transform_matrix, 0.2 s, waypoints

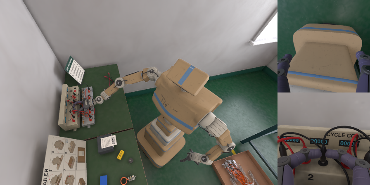R 677 -571 905, 95 -31 -2, -31 -95 0, 4, tips 0 -11 129, 0 10 130. L 26 314 501, -13 -23 -96, 99 7 -15, 126, tips 0 75 146, 0 -74 147. Base. Camera 592 222 1890, -39 -47 -80, -79 62 2
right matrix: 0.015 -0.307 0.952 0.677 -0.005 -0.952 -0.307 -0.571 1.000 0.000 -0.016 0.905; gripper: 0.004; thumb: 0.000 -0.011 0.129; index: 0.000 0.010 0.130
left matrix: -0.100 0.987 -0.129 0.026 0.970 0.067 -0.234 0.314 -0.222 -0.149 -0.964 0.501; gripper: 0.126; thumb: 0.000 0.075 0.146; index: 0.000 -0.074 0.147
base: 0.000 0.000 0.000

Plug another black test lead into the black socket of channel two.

right matrix: 0.016 -0.309 0.951 0.677 -0.004 -0.951 -0.309 -0.570 1.000 0.001 -0.016 0.896; gripper: 0.000; thumb: 0.000 0.002 0.120; index: 0.000 -0.013 0.114
left matrix: -0.100 0.987 -0.130 0.026 0.970 0.067 -0.234 0.314 -0.222 -0.149 -0.964 0.501
